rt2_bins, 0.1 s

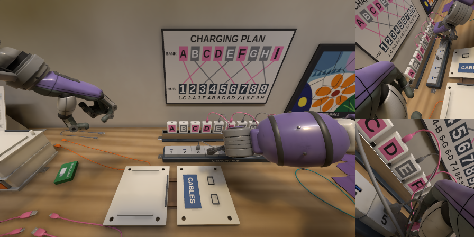R 576 -248 60, 15 -46 -88, 96 -16 24, 7, tips 16 31 124, 16 63 124, 7 43 73, -10 40 68. L 459 204 252, 0 0 -100, -70 72 0, 15, tips 17 -26 107, 17 -68 108, 6 -44 74, -10 -40 66. Base. Head 0 33. Camera 199 0 441, 84 0 -54, 0 -100 0

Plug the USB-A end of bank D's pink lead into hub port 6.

0 128 131 133 118 136 133 202 128 127 128 128 128 128 128 128 128 127 128 127 128 128 128 128 128 128 217 128 128 128 128 128 128 128 128 128 128 128 128 128 128 128 128 128
